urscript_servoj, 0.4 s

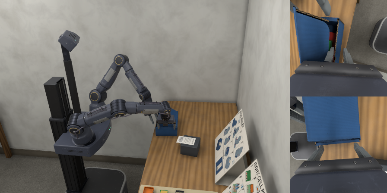R joints -6 65 24 54 -20 65 -67, 617 27 88, -2 38 -92, 100 4 -1, 100. L joints -8 36 1 107 -40 25 -46, 522 128 64, 34 -12 -93, -94 -9 -33, 30. Torso joints 476. Base. Camera 817 -1514 1127, -19 87 -45, 98 19 -6
servoj([-0.1011, 1.1289, 0.4112, 0.9345, -0.3551, 1.1427, -1.1689]) # right
rq_move(23) # right
servoj([-0.1350, 0.6235, 0.0244, 1.8598, -0.6989, 0.4320, -0.8007]) # left
rq_move(186) # left
set_torso([0.476])
set_base([0.000, 0.000, 0.0000])

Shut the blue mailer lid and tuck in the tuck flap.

servoj([-0.2060, 1.1425, 0.4063, 0.6531, -0.3560, 1.3489, -1.1649]) # right
servoj([-0.1469, 0.6223, 0.0106, 1.8704, -0.7116, 0.4161, -0.7854]) # left
rq_move(185) # left
